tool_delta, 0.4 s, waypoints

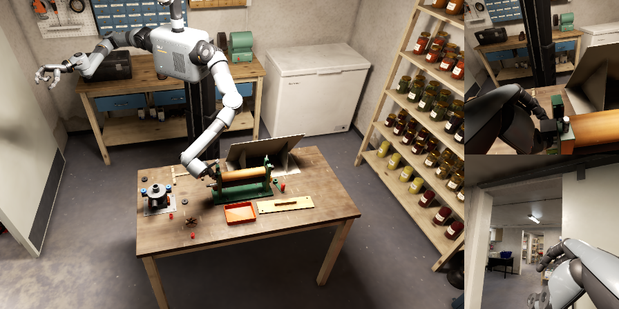R -902 732 1326, -27 57 -78, -80 -58 -15, 23, tips 17 19 124, 26 73 125, 6 44 75, -13 40 66. L -91 1110 1090, 44 89 15, 43 -6 -90, 7, tips 17 -29 123, 25 -59 125, 6 -45 63, -14 -43 56. Base. Camera 1288, 1 66 75, 100 -1 0

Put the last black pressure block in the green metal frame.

R500500499500500500499t500500500i500500500m500500500r500500499 L497499505500500500493t502487497i499513496m500500500r500500500 B500500500
